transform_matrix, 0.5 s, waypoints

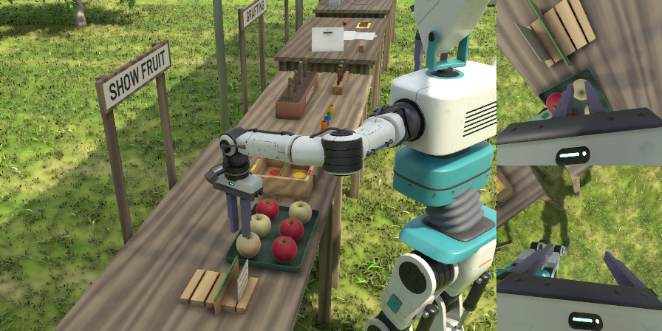R 377 -341 326, 0 0 -100, 0 -100 0, 128. L 211 606 108, 0 -1 -100, 95 31 0, 28. Base. Camera -846 1275 926, 74 -50 -45, -57 -82 -4
right matrix: 1.000 0.000 0.000 0.377 0.000 -1.000 0.001 -0.341 0.000 -0.001 -1.000 0.326; gripper: 0.128
left matrix: -0.306 0.952 0.002 0.211 0.952 0.306 -0.009 0.606 -0.009 -0.001 -1.000 0.108; gripper: 0.028
base: 0.000 0.000 0.000

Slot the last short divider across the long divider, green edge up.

right matrix: 1.000 0.000 0.000 0.377 0.000 -1.000 0.000 -0.341 0.000 0.000 -1.000 0.326
left matrix: -0.618 0.786 -0.006 0.106 0.786 0.618 -0.003 0.732 0.001 -0.006 -1.000 0.100
